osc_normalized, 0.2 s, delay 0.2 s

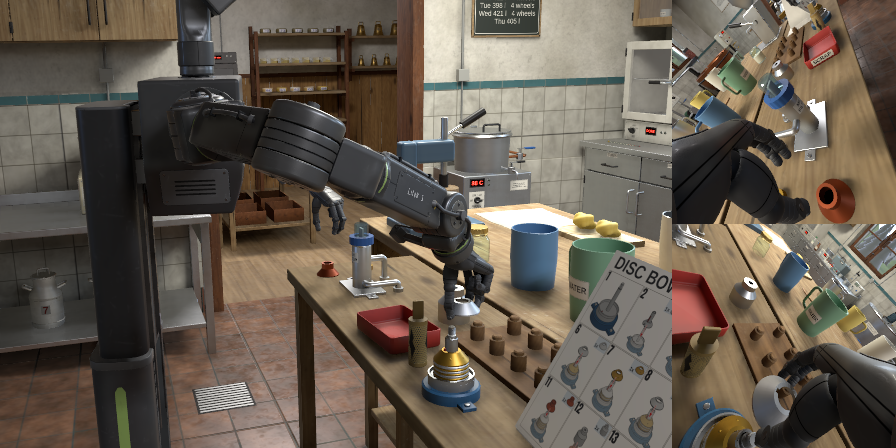R 477 -255 141, -1 -1 -100, 74 67 -1, 53, tips 13 6 105, 20 72 105, 5 72 105, -9 35 47, -18 35 43. L 320 422 122, 0 0 -100, -71 71 0, 44, tips 13 -11 105, 20 -68 106, 5 -68 105, -9 -34 56, -18 -33 50. Base. Camera 157 -1349 546, 10 97 -23, 99 -11 -2

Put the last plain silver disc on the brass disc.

[-0.042, -0.041, -0.049, 0.000, 0.006, 0.359, 0.05, 0.000, 0.000, 0.000, 0.000, 0.000, 0.000, 0.000, 0.000, 0.000, 0.000, 0.000, 0.000, 0.000, 0.000, 0.000, 0.000, 0.000, 0.000, 0.000, 0.000, 0.000, -0.11, 0.000, 0.000, 0.000, 0.000, 0.000, 0.000, 0.000, 0.000, 0.000, 0.000, 0.000, 0.000, 0.000, 0.000, 0.000, 0.000, 0.000, 0.000]
